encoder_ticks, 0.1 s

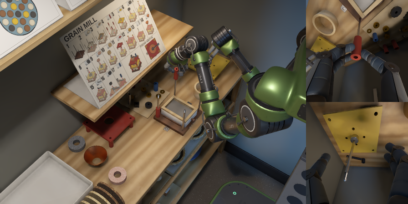R joints 7 6 116 -47 -94 -104, 534 -374 142, 32 -16 -93, 6 99 -15, 115, tips 0 -67 145, 12 65 147, -12 65 147. L joints -35 26 103 -32 -100 -111, 576 -80 215, 18 -28 -94, 76 64 -5, 11, tips 0 15 144, 12 -13 146, -12 -14 146. Torso joints 639. Base. Camera -57 991 1427, 38 -53 -76, -81 -59 1
2127,2115,3368,1517,977,870,115,0,-67,145,12,65,147,-12,65,147,1647,2347,3221,1683,914,785,11,0,15,144,12,-13,146,-12,-14,146,639,0,0,2048

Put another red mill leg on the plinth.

2126,2115,3367,1516,976,870,115,0,-66,145,12,65,147,-12,66,147,1647,2314,3193,1687,966,816,1,0,9,142,12,-9,145,-12,-8,144,639,0,0,2048
